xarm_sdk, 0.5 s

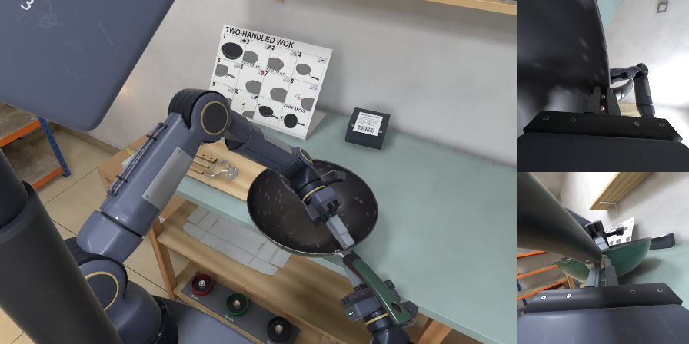R 440 -138 65, 59 76 28, 81 -57 -15, 7. L 464 -121 84, -44 -83 -34, -27 -23 93, 10. Base. Camera -65 -205 746, 64 38 -67, 52 -86 0
right.set_servo_cartesian([440.2, -138.0, 65.3, -29.2, -71.6, -97.2])
right.set_gripper_position(55)
left.set_servo_cartesian([463.7, -120.8, 83.8, 109.8, -7.4, -30.3])
left.set_gripper_position(78)
base.move(0.0, 0.0, 0.0)

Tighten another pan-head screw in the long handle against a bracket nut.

right.set_servo_cartesian([440.7, -137.2, 66.6, -28.8, -71.5, -97.6])
right.set_gripper_position(35)
left.set_servo_cartesian([458.9, -121.4, 87.5, 118.6, -62.1, -58.3])
left.set_gripper_position(46)
base.move(0.0, 0.1, 0.0)
